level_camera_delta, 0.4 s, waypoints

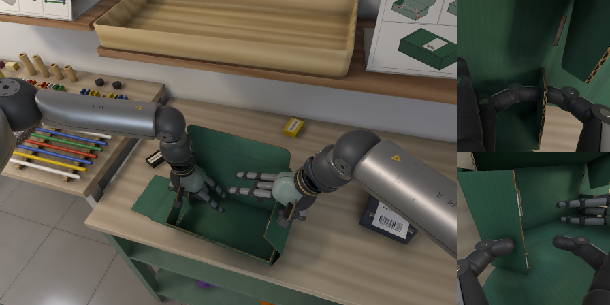R 60 629 382, -44 88 19, -81 -48 33, 45, tips 0 -33 129, 23 102 129, 0 30 131, -23 103 128. L -141 736 486, 3 100 6, -97 2 25, 0, tips 0 18 127, 23 -86 142, 0 2 126, -23 -81 144. Base. Camera 763, -4 75 66, 100 6 0

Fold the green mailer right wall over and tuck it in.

R486497506504500509499t500501500i500500500m500500501r500500500 L497509500499500500500t500487495i500498499m500519488r500500500 B500500500
